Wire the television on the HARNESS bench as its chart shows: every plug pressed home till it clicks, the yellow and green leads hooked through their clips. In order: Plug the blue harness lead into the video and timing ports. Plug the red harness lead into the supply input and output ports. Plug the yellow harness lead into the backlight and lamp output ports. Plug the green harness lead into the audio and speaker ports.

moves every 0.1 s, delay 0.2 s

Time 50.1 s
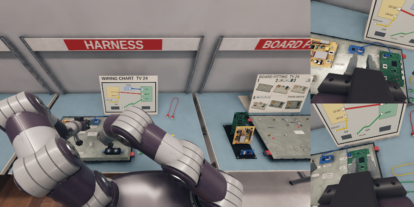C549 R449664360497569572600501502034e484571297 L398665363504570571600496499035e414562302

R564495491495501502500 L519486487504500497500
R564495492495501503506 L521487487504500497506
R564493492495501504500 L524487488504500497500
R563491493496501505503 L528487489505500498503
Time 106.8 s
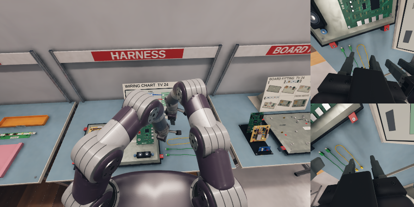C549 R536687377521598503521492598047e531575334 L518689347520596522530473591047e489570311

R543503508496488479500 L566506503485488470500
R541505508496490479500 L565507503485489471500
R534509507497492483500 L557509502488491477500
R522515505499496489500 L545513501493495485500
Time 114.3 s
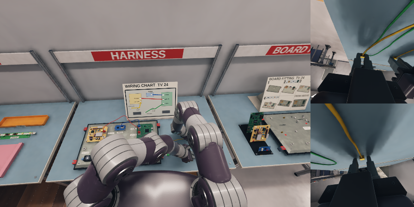C549 R574717361571570509487500599027e534610339 L562711323565576507490499600012e496608297

R499499499
R499499499500500500472
hold
hold
hold
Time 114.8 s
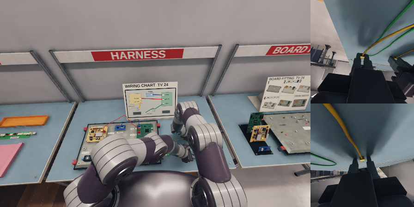C549 R574718361570570509487500599022e534610339 L562711323565576507490499600012e496608297

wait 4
R499493499 L499492499
R499486499 L498483499500501500500
R497476497501504501500 L491472498501504501500
R494469493502510501500 L481466496503508504500
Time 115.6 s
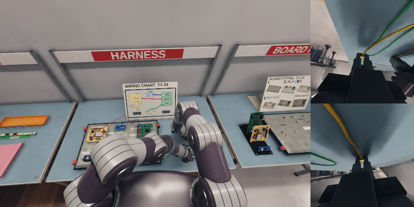C549 R574717361570570509487500599012e534609339 L562710323565575507490499600012e496607297

R484465486503517502500 L464467493506515507500
R475467479504523503500 L447474490508521510500
R467472473504527504500 L437480489508524511500
R464478470503528505500 L433486489507524512500
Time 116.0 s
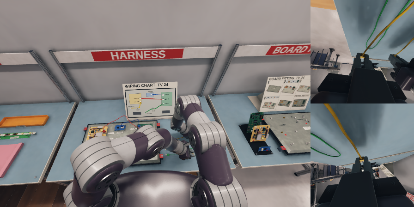C549 R571706358570572502500497600012e532598338 L554698322562578504502494600012e491593297

R462481468502527506500 L432489489506525512500
R460483467502527506500 L433490488504525511500
R458483466501527506500 L433490488503525511500
R457483466500528506500 L432490489501526510500
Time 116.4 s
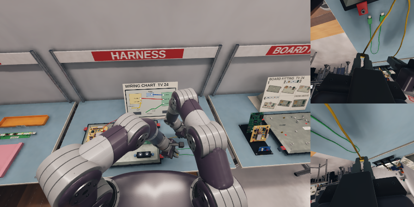C549 R557696347562576482537492593012e526586335 L528691318549587494537485592012e480578299

R456482465500529507500 L432488489499527509500
R454481464500529506500 L432487489498527508500
R453480464499529506500 L433486489496528507500
R452479464499530505500 L433485488494529505500
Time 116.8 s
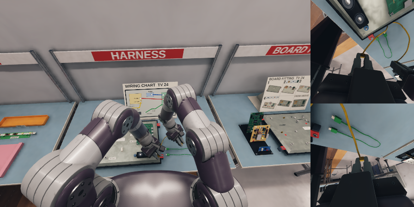C549 R540689333545581463570493571012e521577330 L500686314534592481569489572012e469568303

R452479465500530504500 L433485488491530504500
R453479465501530504500 L433485489490531503500
R458481469501527503500 L439486490490528502500
R464484474500523503500 L449488491491524501500
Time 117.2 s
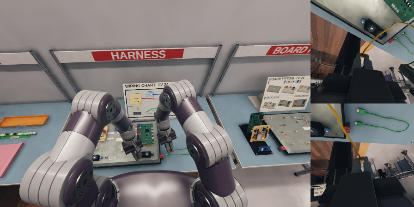C549 R520680319522584450593497537012e518568323 L472679310519591463592496539012e457562307

R475489482500517502500e499493492 L464491493493518501500e489500510
R485493488500511502500e500496495 L476494496495512501500e493499511
R493496494 L489497497497506501500
L497499498
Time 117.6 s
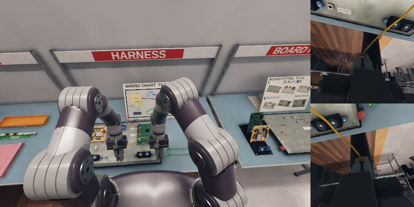C549 R505674308504585448600499506012e516561316 L451675308505586449600498506012e450561310

R500499499500501500500
hold
hold
hold
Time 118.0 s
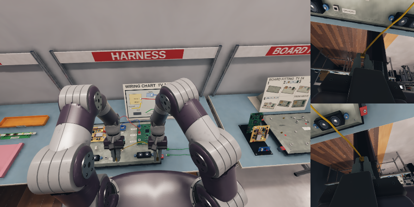C549 R503674307500585448600500501012e516561315 L448675307501584447600499501012e449562312

hold
R501500499 L502500500
L503500500
L502499499
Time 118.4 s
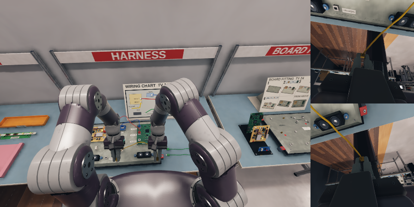C549 R503674307500585448600500501012e516561315 L448675307501584446600499501012e449562312

hold
hold
hold
hold
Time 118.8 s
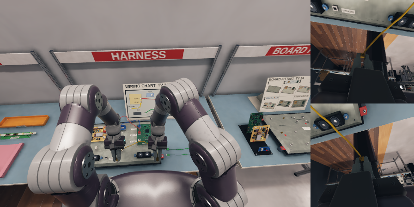C549 R503674307500585448600500501012e516561315 L448675307501584447600499501012e449562312

B499504500
B497513501
B495525503
R497499498 B492536504
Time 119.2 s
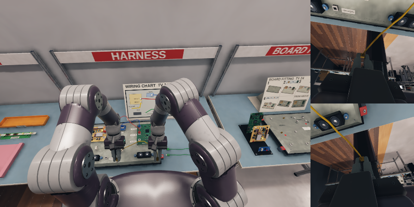C549 R503674307500585448600500501012e515561315 L448675307501584446600499501012e448562312

B490546504
B488555505
B487560506
B486564507
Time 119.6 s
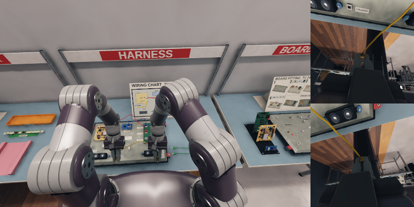C549 R502674307500585448600500501012e514561314 L447675307501584446600499501012e447562311

B486565507
B486564506
B487560506
B488555505
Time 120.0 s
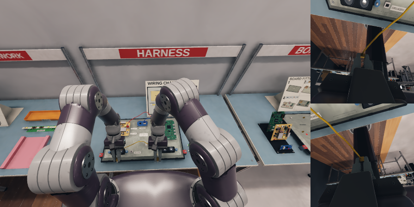C549 R503674307500585448600500501012e516561315 L448675307501584446600499501012e449562312

B490547504
B492537504
B495525503
B497513501
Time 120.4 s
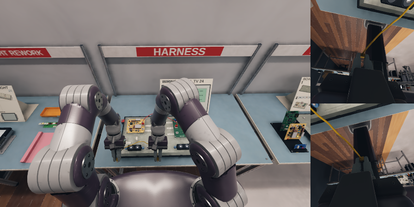C549 R504674307501585448600500501012e517561315 L449675307502585447600499501012e450562312

hold
hold
hold
hold
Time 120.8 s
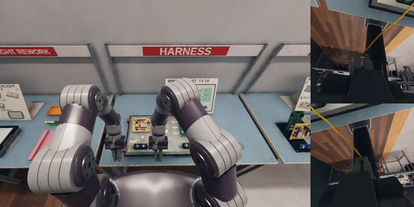C549 R504674307501585448600500501012e518561315 L449675307501584447600499501012e451562312

hold
hold
hold
hold
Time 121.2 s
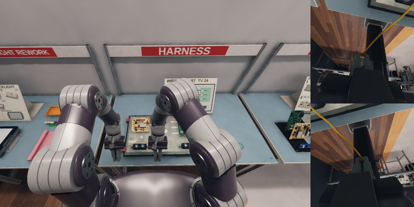C549 R503674307500585448600500501012e516561315 L448675307501584446600499501012e449562312

R500505501500501500500 L500504500500499500500
R498511502500502499500 L498511502500498500500
R496521504500505498500 L496521504501496500500
R495529506500507498500 L495528505501494499500
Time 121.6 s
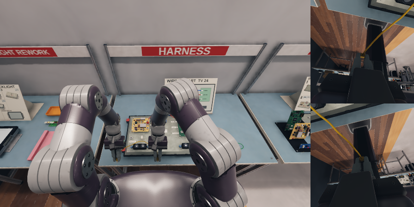C549 R503675307500585448600500500012e515561316 L448675307502584446600499502012e448562313

R496530508500508497500 L496529507501494498500
R498525509500507497500 L499524509501494498500
R500514511500504498500 L501513511
R501503513 L501502514
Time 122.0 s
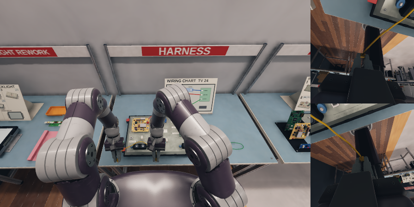C549 R501686310499585447600496492012e513571321 L446686310507584446600497509012e445572319

R501497515500499500500 L501497516501501500500
R501496516501496500500 L501496516501502499500
R501495518501494501500 L500495517501503499500
R500493518501492502500e501501501 L500493518502504500500e503497507
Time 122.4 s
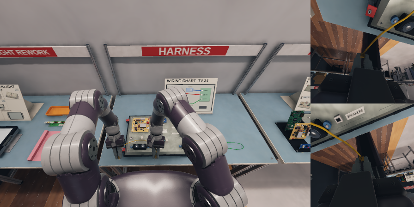C549 R501689316499584446599494489012e513576324 L446689316509585447599496512012e444576322

R500491518502490502500e501498500 L500490518503505501500e505494505
R501488518504489503500e499498499 L500487518504506501500e505490503
R502486517506489504500e501496498 L500485517506506501500e505486501
R502484517510489505500 L501485516509506501500
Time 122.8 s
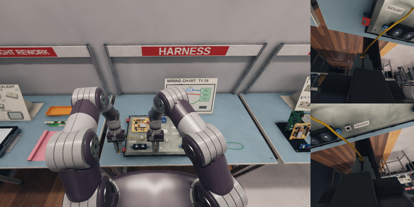C549 R501687324503585448600496500012e514576325 L446687323507586449600496506012e445574323

R501484518517489507500 L501484518516506501500
R501485520524491509500 L500485520524505501500
R501489523529494511500 L500488523530503500500
R501492527531498512500 L500492527532502500500
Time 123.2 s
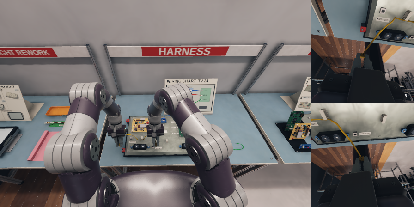C549 R501682331504592462599503516012e516569321 L446681331501592462600497496012e448567320

R501496530528502511500 L501496530529500500500
R502499531523505508500e508497495 L501499531524497500500
R503502532518507505500 L501502531519496501500
R503503531515508503500 L501503531516496501500
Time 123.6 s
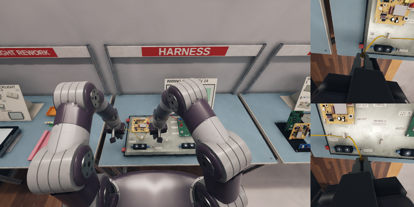C549 R501679343489599502597511523012e521560314 L446678343501600503600499492012e448558311

R502503530514509502500 L503503530515496500500
R501502528514510501500 L503502528515495500500
R498503527514510501500 L504504523515496500500
R493506525515509500500 L506507517516497500500
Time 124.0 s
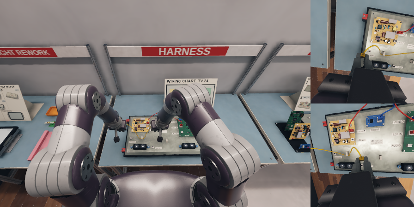C549 R502680356485595526598511515012e523563312 L446680356499596527600501498012e449561310

R486509518516507499500 L510512504516498500500
R479511511517506498500 L512515491516499500500
R474513505517505498500 L514518480516500500500
R473514502517504497500e470531492 L515519475516500500500e506514499
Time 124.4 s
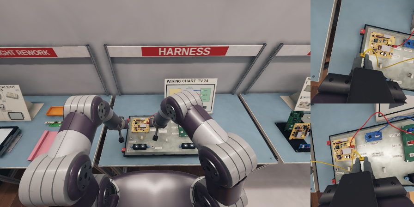C549 R499683367490588547599509506012e519570312 L448683363497588548600502503012e451569307

R476516501515502497500 L514520476514501500500
R481517500511501497500 L511521481511502500500
R488516500507501498500 L508520488507502499500e506528514
R494516500504500499500 L504517493503501499500
